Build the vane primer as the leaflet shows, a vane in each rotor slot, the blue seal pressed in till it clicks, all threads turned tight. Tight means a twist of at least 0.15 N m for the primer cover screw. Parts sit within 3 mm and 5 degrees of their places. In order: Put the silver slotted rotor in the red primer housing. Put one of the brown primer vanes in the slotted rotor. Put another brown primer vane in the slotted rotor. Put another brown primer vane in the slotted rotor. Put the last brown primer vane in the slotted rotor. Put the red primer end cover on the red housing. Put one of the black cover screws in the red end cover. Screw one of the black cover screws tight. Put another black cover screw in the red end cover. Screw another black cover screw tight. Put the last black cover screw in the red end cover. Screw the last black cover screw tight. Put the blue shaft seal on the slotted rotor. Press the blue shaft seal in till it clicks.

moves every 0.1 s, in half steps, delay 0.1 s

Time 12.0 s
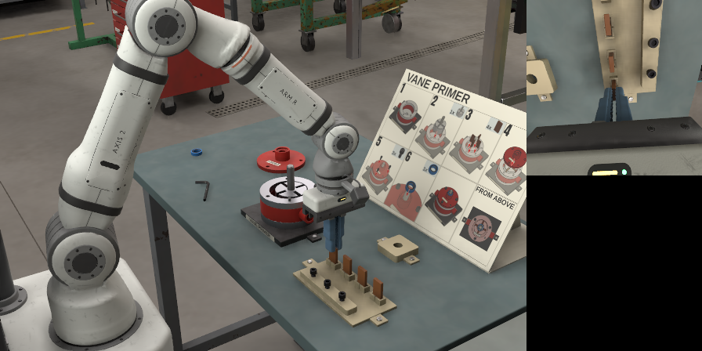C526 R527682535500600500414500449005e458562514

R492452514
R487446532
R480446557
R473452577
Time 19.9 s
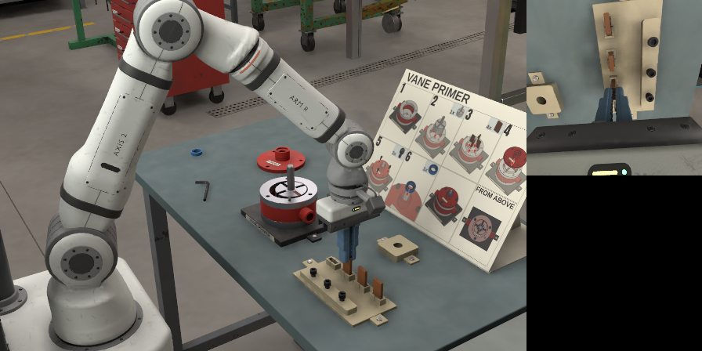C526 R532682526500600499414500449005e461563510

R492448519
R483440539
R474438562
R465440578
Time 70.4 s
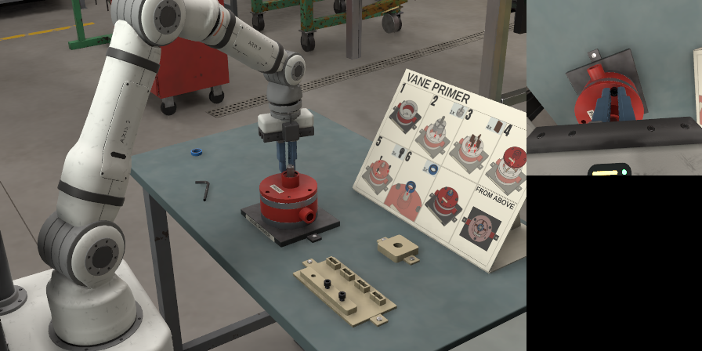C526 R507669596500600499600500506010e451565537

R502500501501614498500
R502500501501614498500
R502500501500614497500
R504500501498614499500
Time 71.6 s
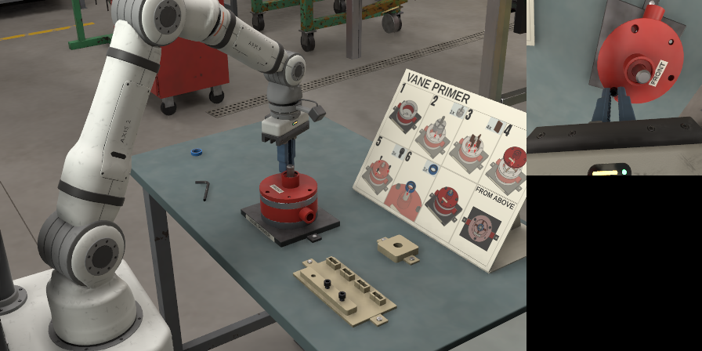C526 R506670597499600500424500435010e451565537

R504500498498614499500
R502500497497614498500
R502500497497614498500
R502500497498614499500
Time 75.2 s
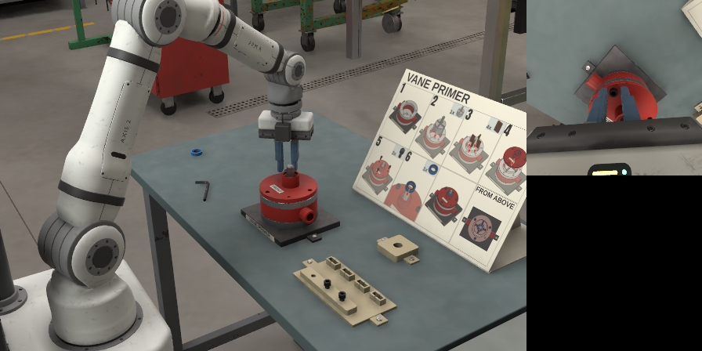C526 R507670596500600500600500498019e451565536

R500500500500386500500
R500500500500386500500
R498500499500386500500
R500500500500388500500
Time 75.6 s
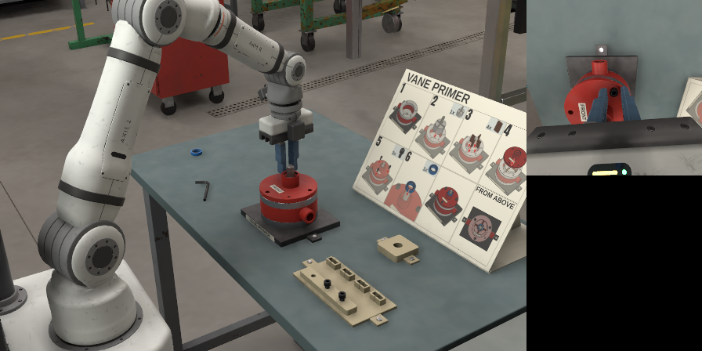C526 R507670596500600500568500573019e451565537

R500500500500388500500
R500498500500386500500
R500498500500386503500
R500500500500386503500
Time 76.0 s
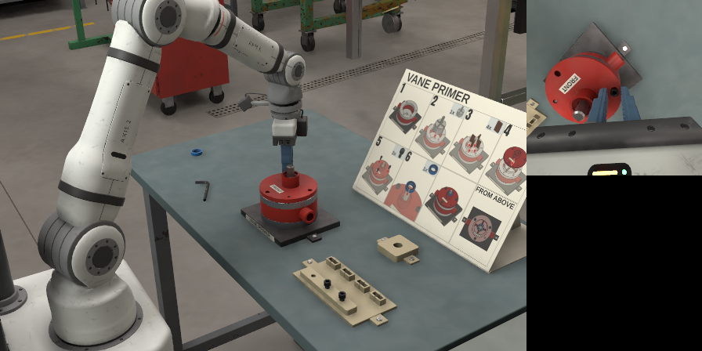C526 R507670596500600500492500600019e451565537

R500500500500394500500
R500500500500432500500
hold
hold
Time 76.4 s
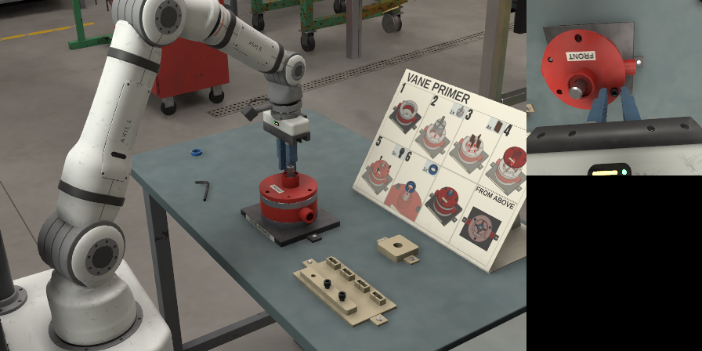C526 R507670596500600499444500583019e451565537

R500500500500500500481
hold
hold
hold
hold
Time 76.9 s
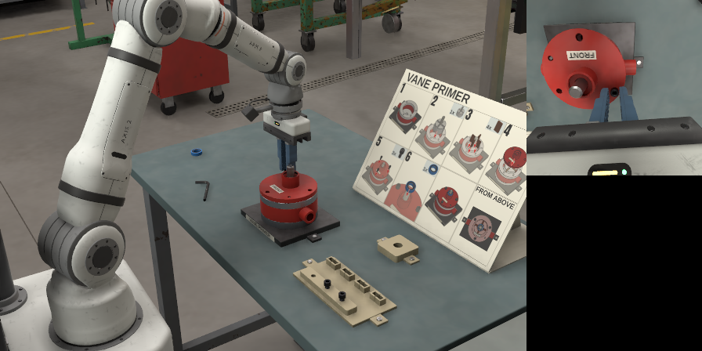C526 R507670596500600499444500583012e451566537

hold
R501498498501508498500
R501500498501546498500
R501500498500588500500
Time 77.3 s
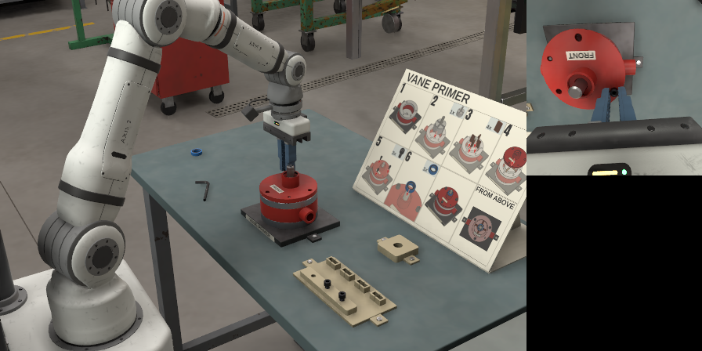C526 R507670596500600500449500586012e451565537

R501500498500610500500
R501500498498614499500
R501500498498614499500
R500500500498614499500
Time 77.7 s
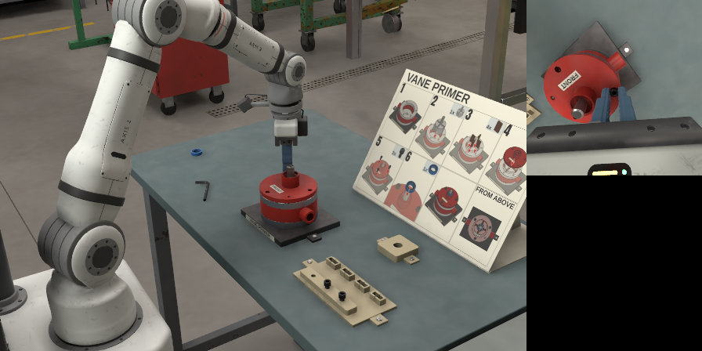C526 R507670596500600500525500597012e451565537

R500500500498614499500
R500500500498612499500
R500500500500612500500
R502500501500614500500
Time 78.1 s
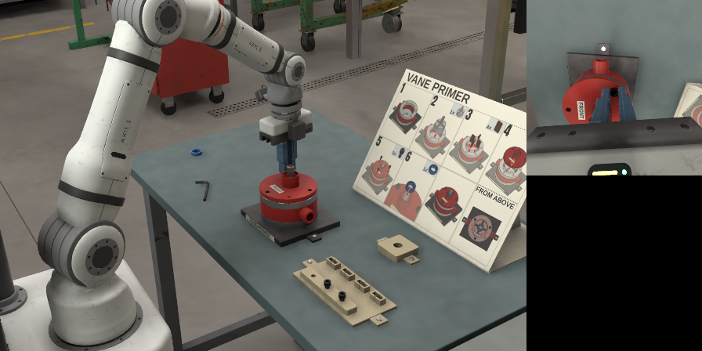C526 R507670596500600500588500547012e451565537

R502500501500614500500
R502500501498614499500
R502500501500614497500
R503500500500614497500
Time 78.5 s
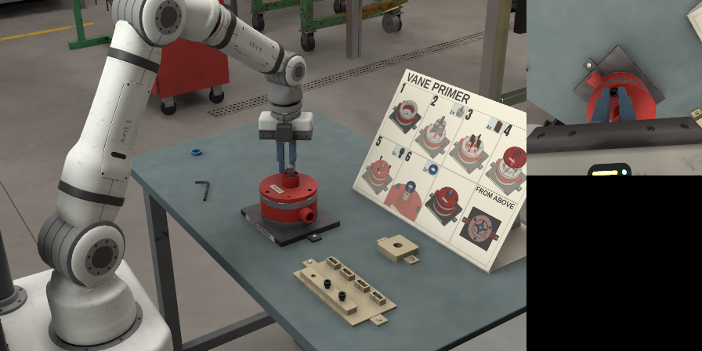C526 R507670596499600499594500465012e451565537

R503500500501612498500
R503500500501612498500
R503500500500614497500
R503500500498614499500
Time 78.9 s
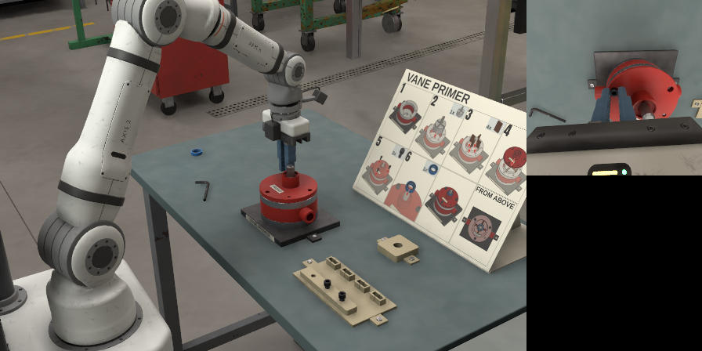C526 R506670596500600500538500408012e451565537

R503500500498614499500
R503500500498614499500
R504500498500614497500
R504500498500614497500
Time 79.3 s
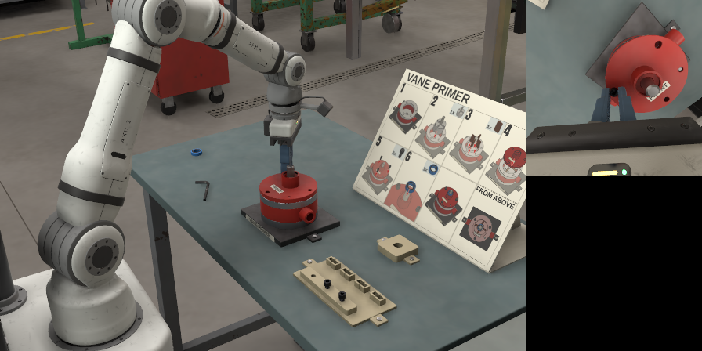C526 R506670596499600500457500410012e451565537

R504500498498614499500
R504500498498612499500
R504500498498612499500
R502500497498614499500
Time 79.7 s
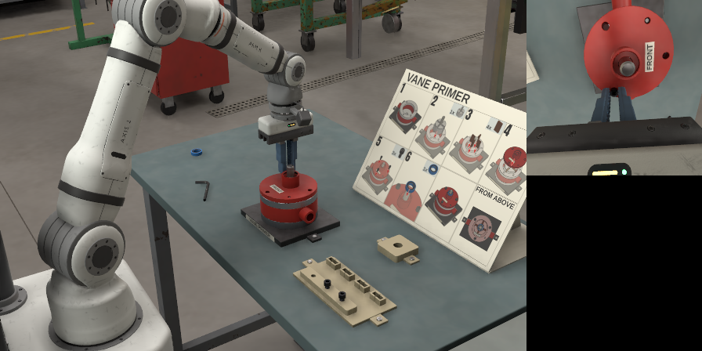C526 R507670596500600500404500471012e451566537

R502500497500614497500
R502500497500606497500
R502500497498568499500
hold
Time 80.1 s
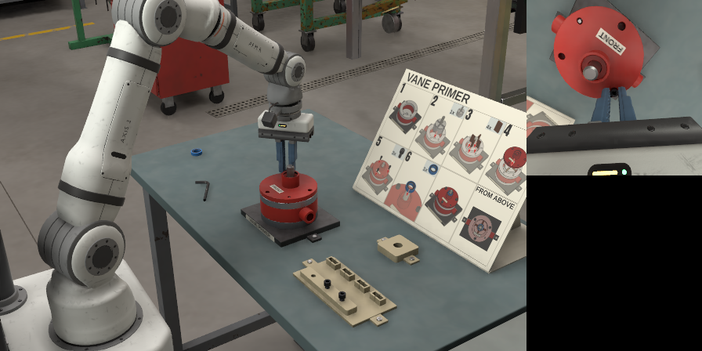C526 R507670596500600500411500546012e451565537

hold
R501500498500500500500
hold
hold
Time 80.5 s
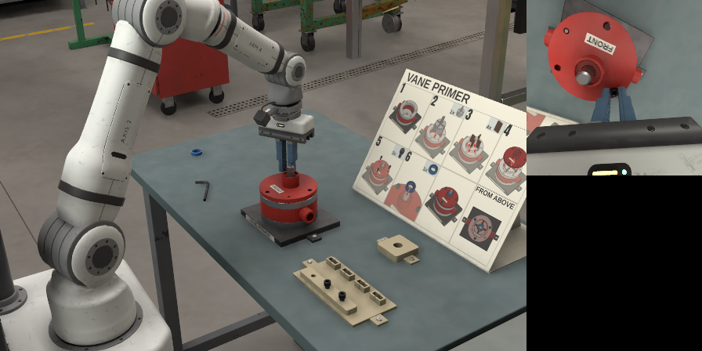C526 R507670596500600500414500551012e451565537

R501500498500498500510
R501500498500498500507
hold
hold
R500500500500492500500
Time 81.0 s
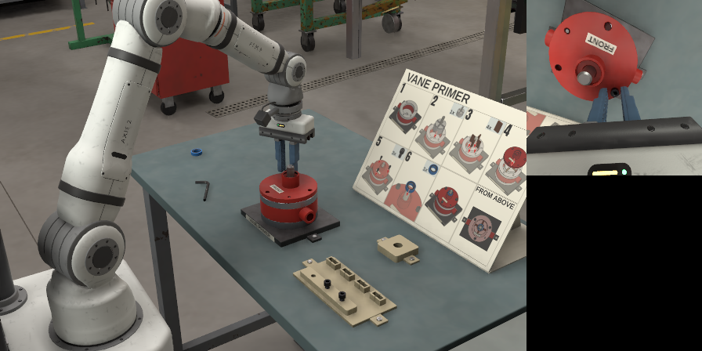C526 R507670596500600500414500551019e451565537

R498500499500454500500
R500500500500412500500
R500498500500390500500
R500498500500386500500
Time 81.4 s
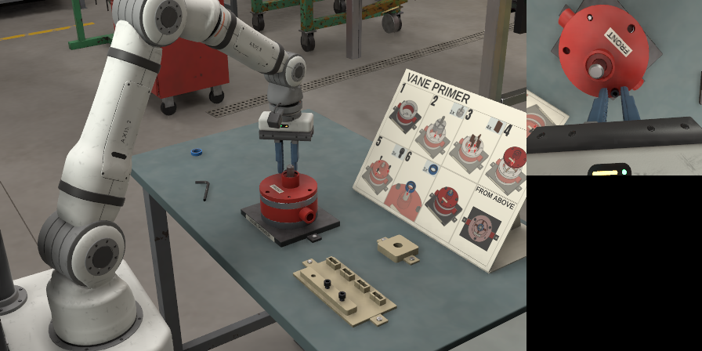C526 R507670596500600500400500500019e451565537

R498500499500386500500
R500500500500386503500
R500500500500386503500
R501500498500386500500
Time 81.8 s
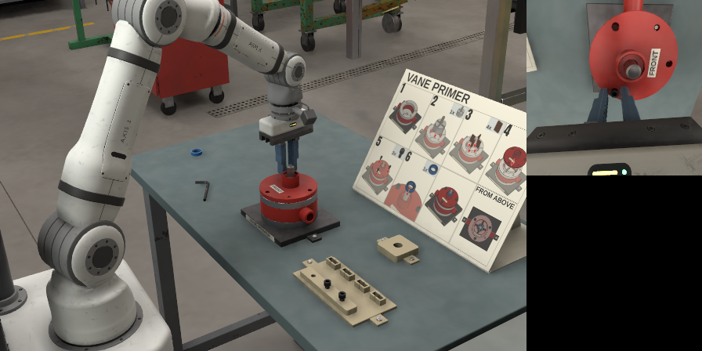C526 R507670596500600500433500426019e451566537

R498500499500386500500
R500498500500388500500
R502500501499388502500
R500500500499386502500
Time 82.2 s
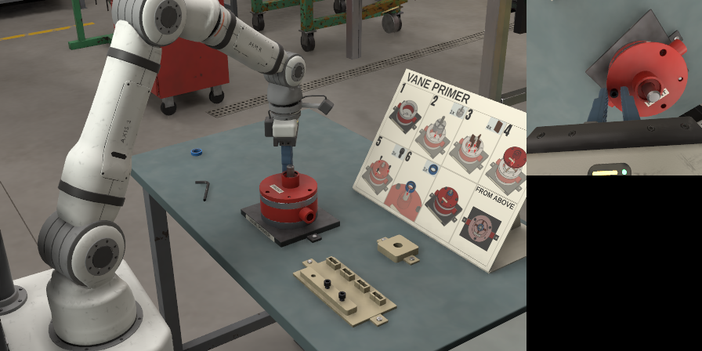C526 R507670596500600500510500400019e451565537

R498500499502386501500
R498498499502386501500
R500498500500386500500
R502500501500386500500
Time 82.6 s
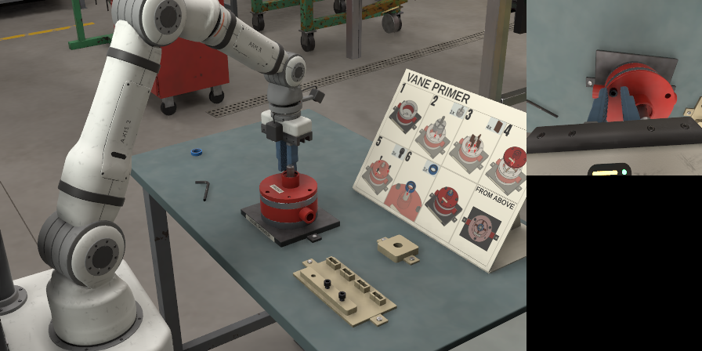C526 R507670596500600500581500441019e451565537

R500500500499386502500
R500500500499386502500
R500500500500386500500
R500500500502388501500
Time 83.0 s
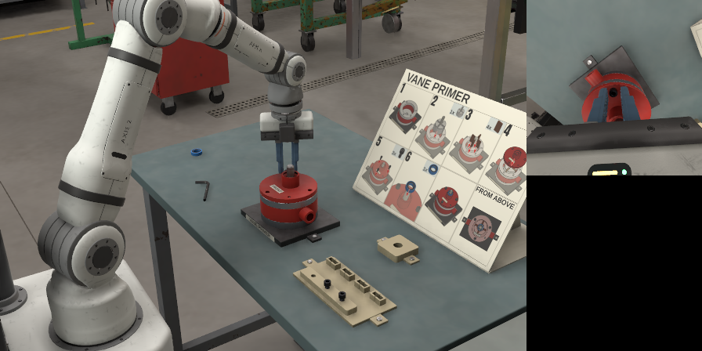C526 R507670596500600500598500520019e451566537

R498498499502388501500
R500500500500386500500
R500500500500386500500
R500500500500386500500
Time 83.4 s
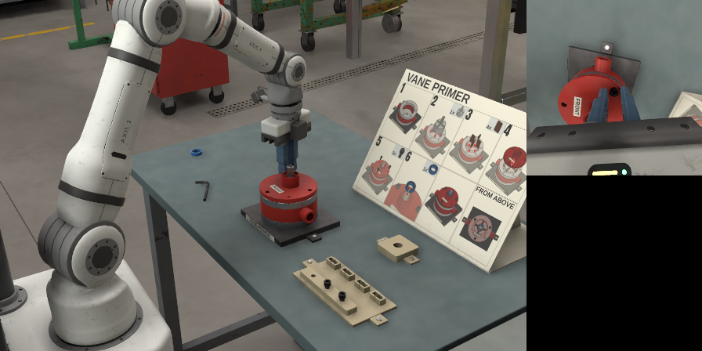C526 R507670596500600500551500586019e451565537

R500500500500386500500
R498500499500386500500
R500500500500386503500
R500498500500394503500
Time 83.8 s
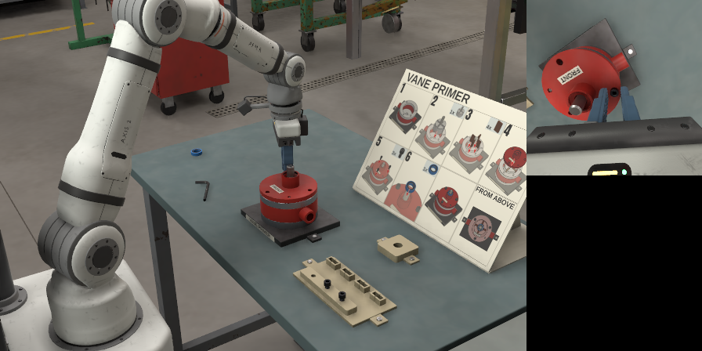C526 R507670596500600500471500596019e451566537

R500500500500434500500
R498500499501476498500
R500500500500496500500
R501498498500500500481
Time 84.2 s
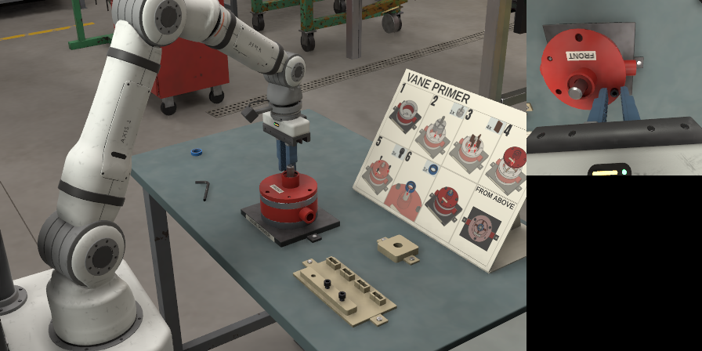C526 R507670596500600500444500583019e451565537

hold
hold
R500500500
hold
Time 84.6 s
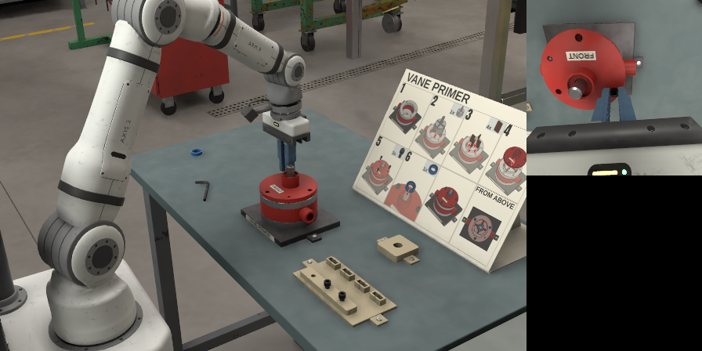C526 R507670596500600500444500583011e451565537

hold
R501500498500508500500
R501500498500546500500
R501500498500588500500
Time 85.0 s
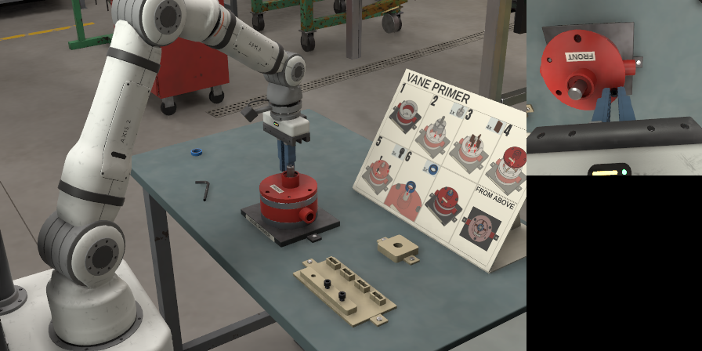C526 R507670596500600500455500589010e451565537

R501500498498610499500
R501500498498614499500
R501500498498614499500
R501500498498614499500
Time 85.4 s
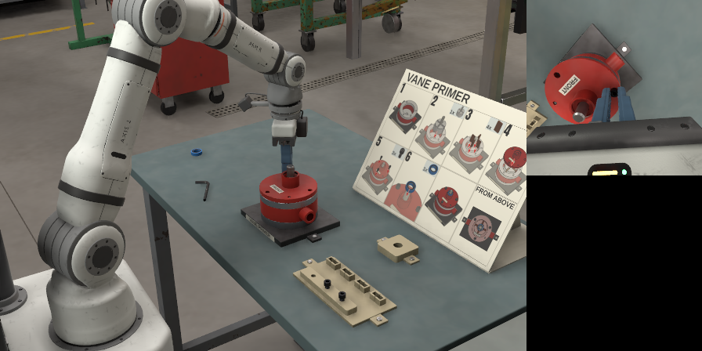C526 R507670596500600500534500594010e451565537

R501500498498614499500
R501500498498614499500
R503500500498614499500
R503500500498614499500
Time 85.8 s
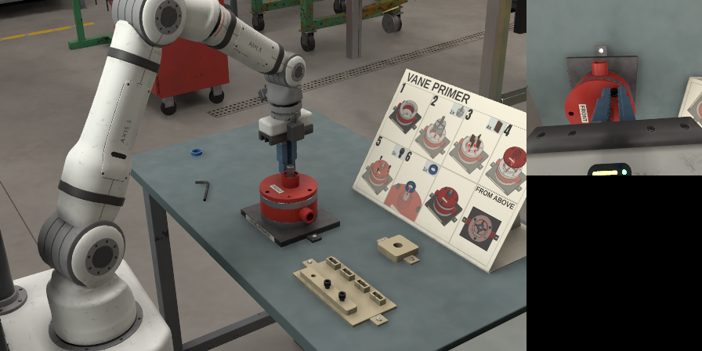C526 R507670596500600500593500538010e451565537

R503500500498614499500
R503500500498614499500
R503500500500614497500
R503500500500614497500
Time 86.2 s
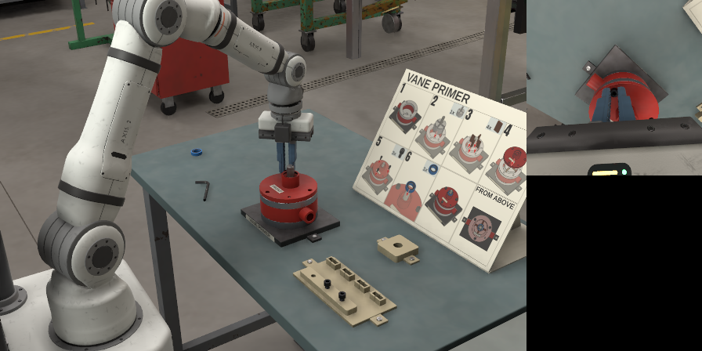C526 R507670596500600500590500457010e451566537

R503500500500614497500
R501500498498614499500
R503500500498614499500
R503500500500614497500
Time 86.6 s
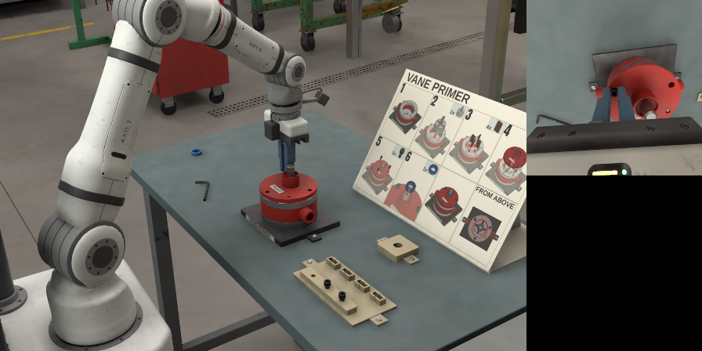C526 R507670596499600500529500404010e451566537

R503500500500614497500
R503500500500614497500
R503500500500614500500
R503500500501614498500
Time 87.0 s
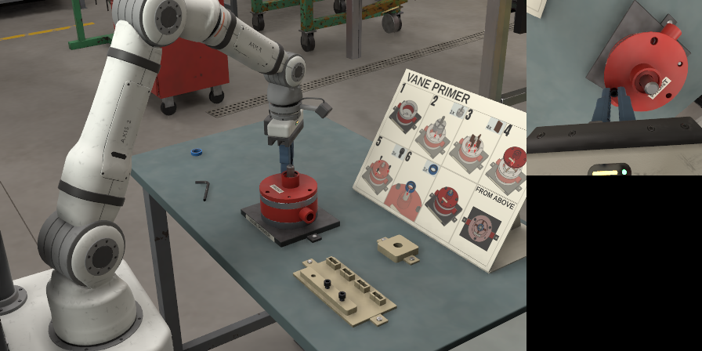C526 R507670596499600500449500414010e451566537

R503500500500614497500
R503500500498614499500
R501500498498614499500
R501500498500614497500
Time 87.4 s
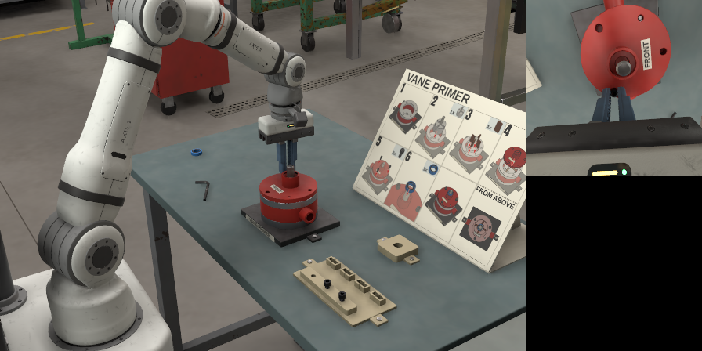C526 R507670596499600500402499481010e451566537

R501500498500614497500
R501500498498606499500
R501500498500568500500
hold
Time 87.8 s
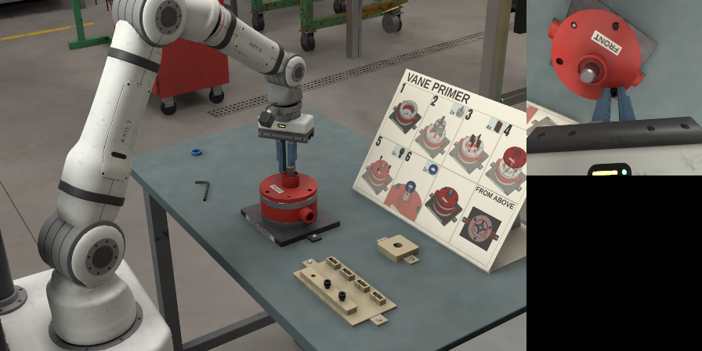C526 R507670596500600500412500548010e451565537

hold
R501500498498500499500
hold
hold
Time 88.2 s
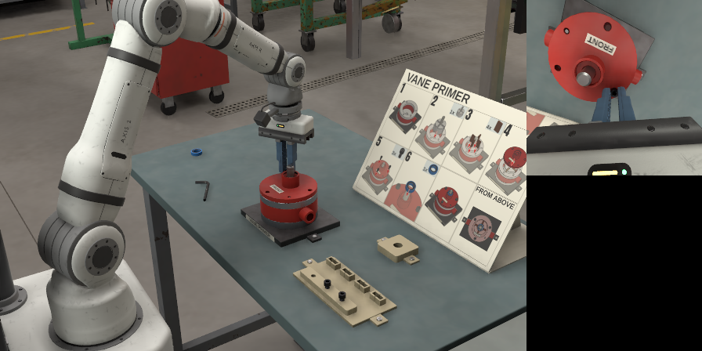C526 R507670596500600500413500550010e451565537

R501500498500500500510
R501500498500500500509
hold
hold
R500500500500492500500
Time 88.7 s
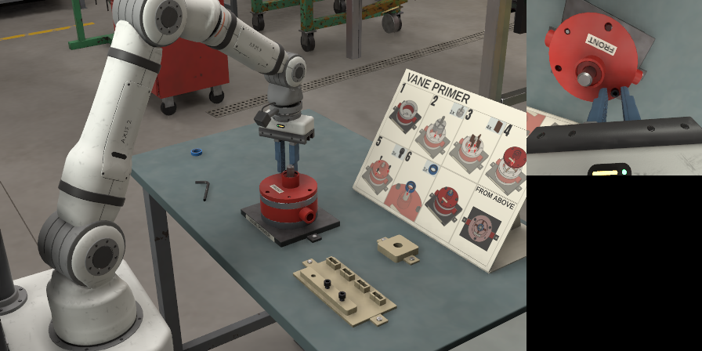C526 R507670596500600500414500550019e451565537

R500500500500454500500
R500500500500412500500
R500500500500392500500
R500500500500388500500
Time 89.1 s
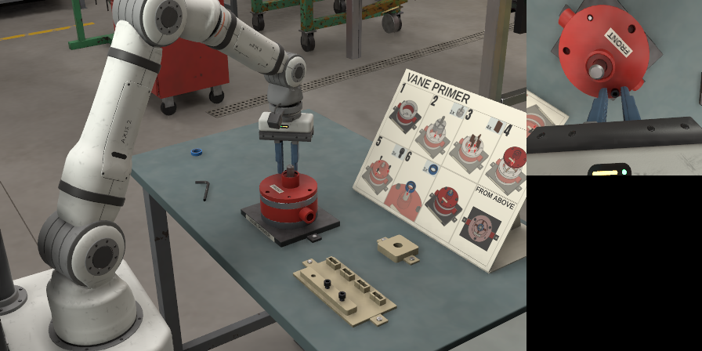C526 R507670596500600500400500500019e451565537

R500500500502388501500
R500500500500388503500
R500498500499388502500
R500498500500388500500
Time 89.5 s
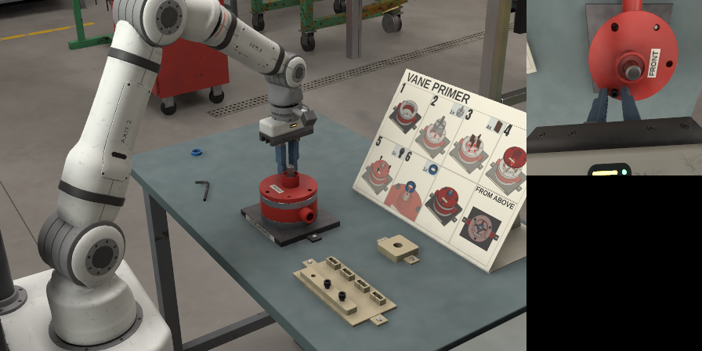C526 R507670596500600500432500427019e451566537

R500500500500388500500
R500500500500388500500
R500500500500388503500
R498500499500390503500
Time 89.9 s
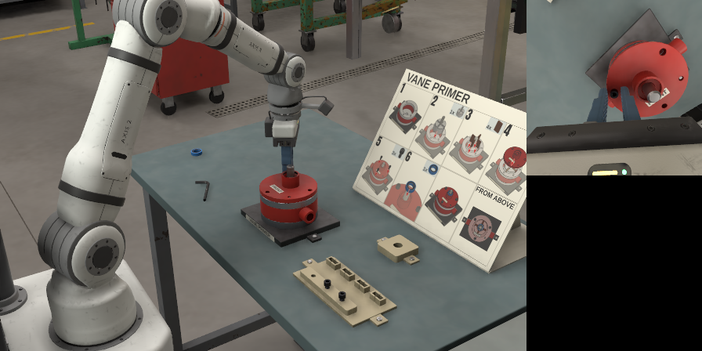C526 R507670596500600500508500400019e451566537

R500500500500390500500
R500500500500388500500
R500498500500388500500
R500500500500388500500
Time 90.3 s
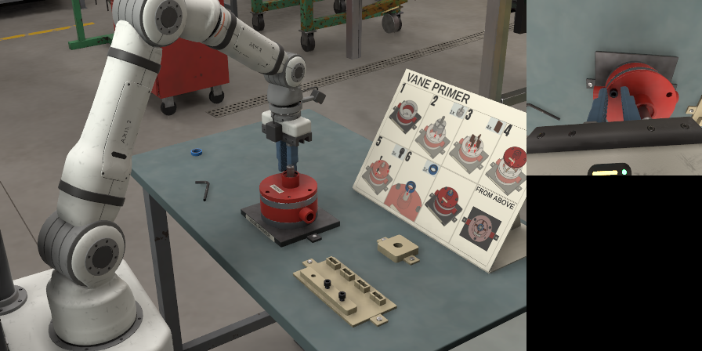C526 R507670596500600500578500437019e451566537

R500500500500388500500
R500500500499388502500
R500500500499388502500
R500500500502388501500
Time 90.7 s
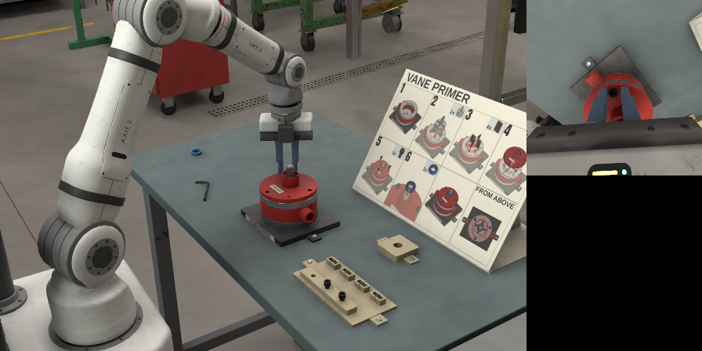C526 R507670596500600499599500514019e451566537

R498500499502388501500
R498498499500388500500
R500498500500388500500
R500500500500390500500
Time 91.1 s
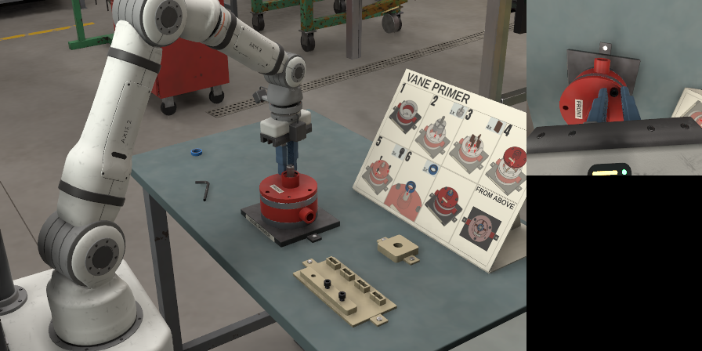C526 R507670596500600500557500582019e451565537

R501500498500390500500
R500500500499388502500
R500498500500388503500
R500500500502396501500
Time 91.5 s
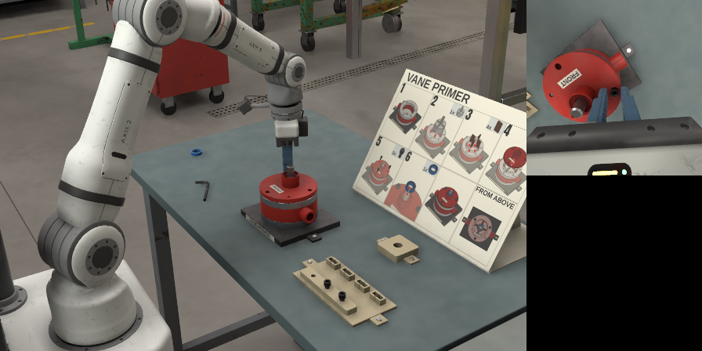C526 R507670596500600499479500598019e451566537

R500500500500434500500
R500500500500474500500
R500500500
R498500499500500500481
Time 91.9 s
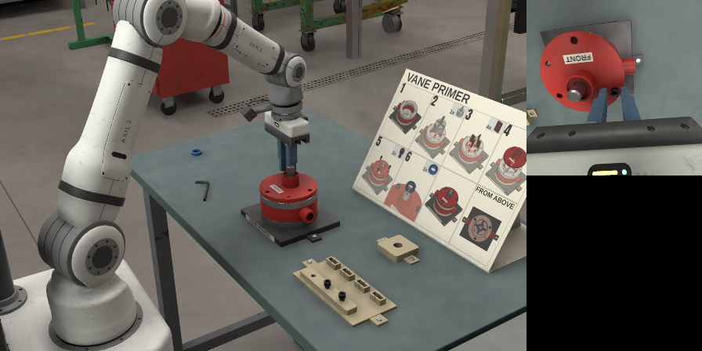C526 R507670596500600500451500587019e451566537

hold
hold
hold
R501500498500508500500
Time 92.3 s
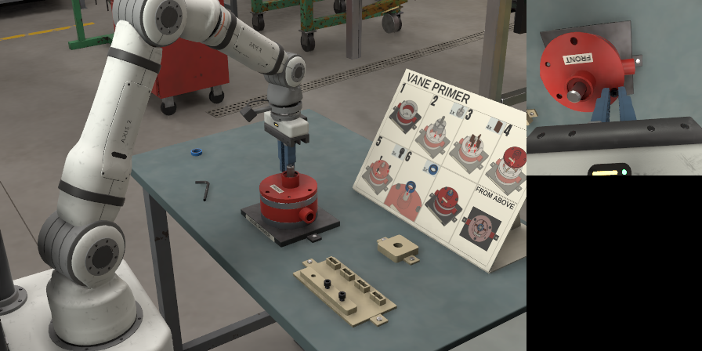C526 R507670596500600500451500587012e451566537

R501500498500546500500
R501500498500586500500
R501500498498608499500
R501500498500612497500
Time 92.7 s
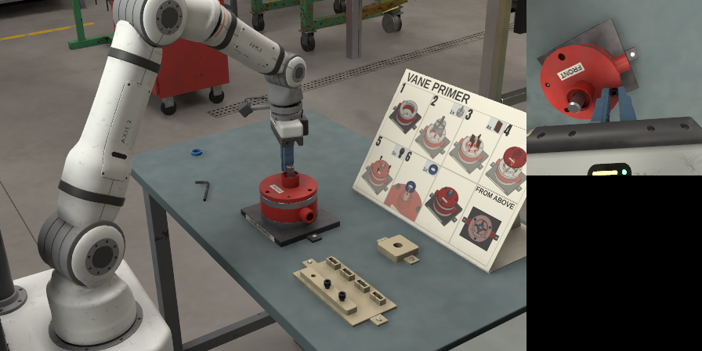C526 R507670596499600500501500600012e451566537

R501500498500612497500
R501500498498610499500
R501500498500610500500
R501500498500610500500
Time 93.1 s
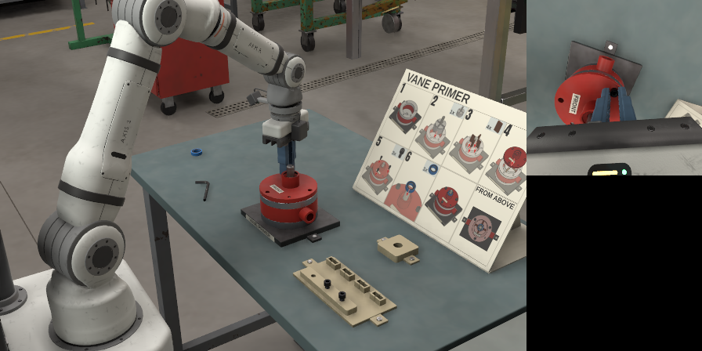C526 R507670596500600500574500568012e451565537

R503500500498612499500
R503500500498612499500
R503500500498610499500
R503500500500610500500
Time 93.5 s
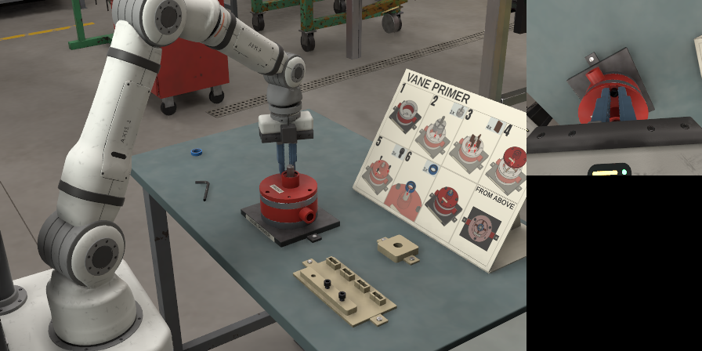C526 R507671596500600500600500493012e451566537

R503500500500610500500
R503500500500612500500
R503500500498612499500
R503500500500610497500
